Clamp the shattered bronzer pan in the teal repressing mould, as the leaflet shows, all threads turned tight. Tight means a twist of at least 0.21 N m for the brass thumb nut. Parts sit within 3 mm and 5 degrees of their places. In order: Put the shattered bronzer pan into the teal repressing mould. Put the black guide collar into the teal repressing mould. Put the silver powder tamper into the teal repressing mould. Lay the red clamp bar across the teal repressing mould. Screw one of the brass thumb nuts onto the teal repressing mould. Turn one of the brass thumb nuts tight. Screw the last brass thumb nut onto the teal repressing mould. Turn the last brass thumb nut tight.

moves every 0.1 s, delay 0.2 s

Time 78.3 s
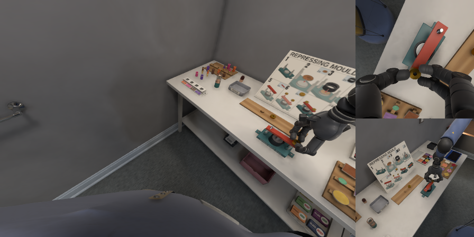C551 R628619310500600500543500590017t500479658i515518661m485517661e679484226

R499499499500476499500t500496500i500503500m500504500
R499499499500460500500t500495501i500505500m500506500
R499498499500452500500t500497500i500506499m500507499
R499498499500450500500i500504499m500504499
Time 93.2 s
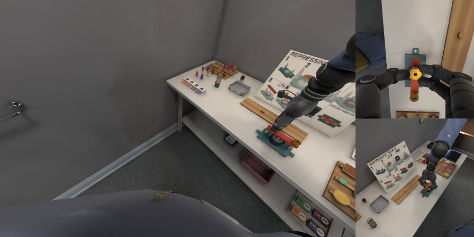C551 R613613328500600500580500560017t500478658i515519661m485518660e664467250

R496502503
R496502503
R497502501
R498503500
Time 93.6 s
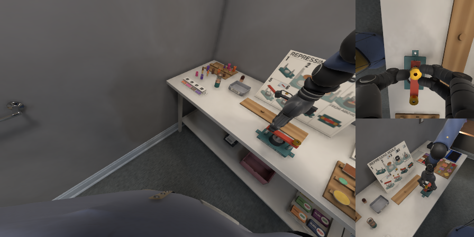C551 R612614330500600500580500560017t500478658i515519661m485518660e663467253

R499504499
R499505500
R499504500
R499496499
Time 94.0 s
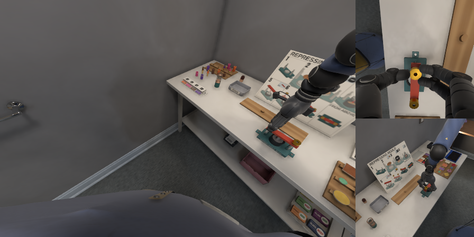C551 R612616330500600500580500560017t500478658i515519660m485518660e663468255

hold
hold
hold
Rt500503498i500492495m500495496
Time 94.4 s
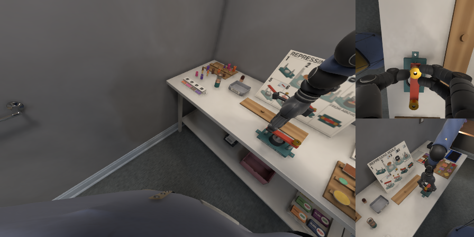C551 R612616330500600500580500560017t500479659i515519661m485518661e663468255

hold
R500496499
R500492497
R502489494
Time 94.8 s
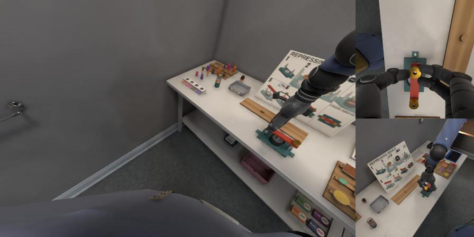C551 R612616330500600500580500560017t500479659i515518660m485517660e663468255

R503490492t500505498i500494497m500497499
R503493494
hold
hold
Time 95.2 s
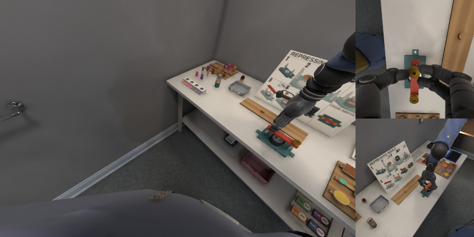C551 R613613329500600500580500560017t500477659i515517659m485516658e663467251

hold
hold
R499498500496500502500
R500498500493500505500
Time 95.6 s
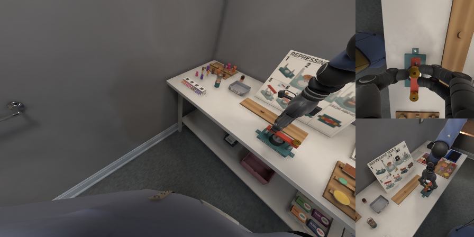C551 R614613328500600500580500560017t500478659i515517659m485516659e663467250

R501499501491500507500
R501499501492500506500
R500498501495500504500
hold
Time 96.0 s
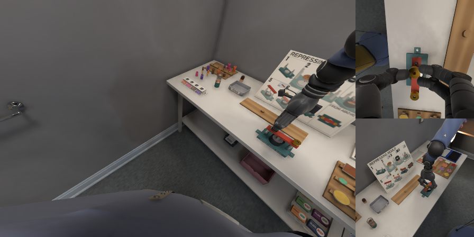C551 R614613328494599491580510560017t500478659i515517659m485516659e664468252

hold
Rt500506497m500498500
hold
R497500501
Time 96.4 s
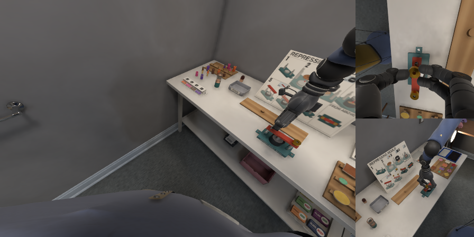C551 R614612328490599487579515559017t500478659i515517659m485516659e663468254

R496501503
R495501504
R495500504
R496500503
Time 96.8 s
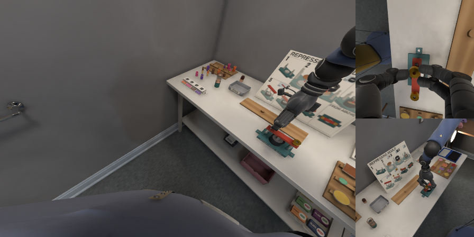C551 R613613329491599487579515559017t500478659i515517660m485516660e663468255

R497501502
R499502500
R499503499
R499503499
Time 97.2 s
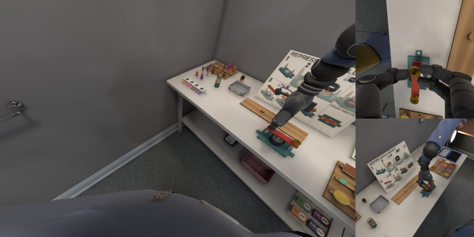C551 R612614331491599487579515559017t500478659i515517660m485516660e662468257

R499503500
R499502500
R499502499
R499502499
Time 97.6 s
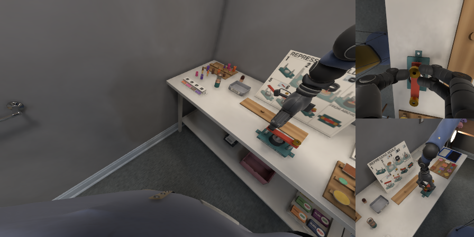C551 R612616331490599487579515559017t500478659i515517660m485516660e663469258

R499498499
hold
hold
hold
hold
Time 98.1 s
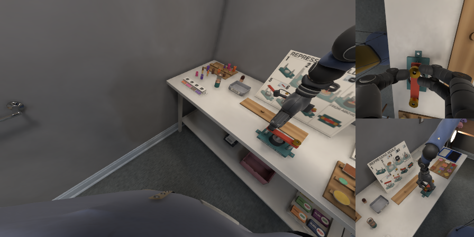C551 R612616331491599487579515559017t500478659i515517660m485516660e663470258

hold
Rt500504498i500496499m500499500
Rt500501500i500499500
Rt500499500i500501500m500501500
R499499499t500497500i500503500m500503500
Rt500496500i500504500m500504500
Rt500494500i500507500m500508500
Rt500497499
Rm500505500
hold
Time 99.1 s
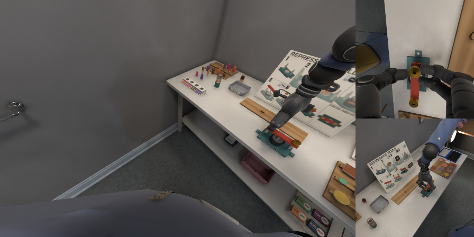C551 R612616331490599487579515559025t500474659i515521660m485520660e663470258

hold
R499499499501500499500
R498499499502500498500
R497500499504500497500
